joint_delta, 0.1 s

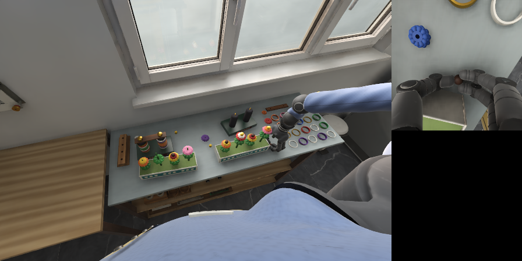R joints 79 76 -124 101 -45 -8 -83, 502 -617 742, -1 5 -100, -97 -26 -1, 7, tips 0 -16 158, 15 14 159, -15 13 160. Torso joints 848. Base. Head -15 55. Camera 124 -28 1652, 55 -14 -82, -26 -97 -1

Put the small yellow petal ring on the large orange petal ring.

R499499500499502501500497t500502500i500500501m500498500 B500500500 E501500
